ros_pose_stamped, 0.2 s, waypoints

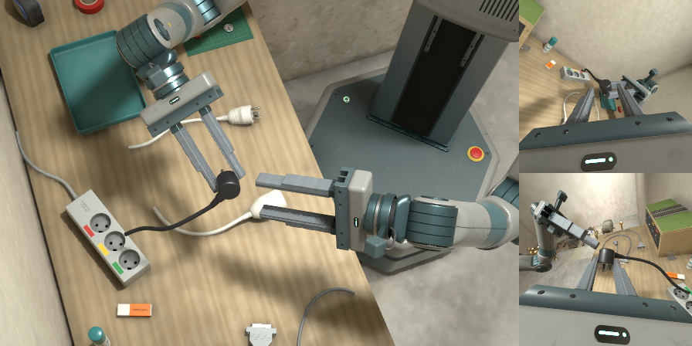R 608 -259 241, 44 80 -42, 67 -60 -43, 35. L 623 -181 275, 15 -95 -28, -37 -32 87, 55. Camera 1058 -44 1396, -38 -13 -91, -42 91 4
right_pose: {position: {x: 0.6083, y: -0.2588, z: 0.2407}, orientation: {x: -0.808, y: -0.235, z: -0.384, w: 0.381}}
right_gripper: {position: 0.0354}
left_pose: {position: {x: 0.6227, y: -0.1811, z: 0.2751}, orientation: {x: 0.792, y: -0.107, z: 0.175, w: 0.575}}
left_gripper: {position: 0.0548}

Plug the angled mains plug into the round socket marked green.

right_pose: {position: {x: 0.6084, y: -0.2596, z: 0.2405}, orientation: {x: -0.807, y: -0.236, z: -0.386, w: 0.380}}
right_gripper: {position: 0.0000}
left_pose: {position: {x: 0.6277, y: -0.2080, z: 0.2658}, orientation: {x: 0.791, y: -0.113, z: 0.175, w: 0.575}}
left_gripper: {position: 0.0518}
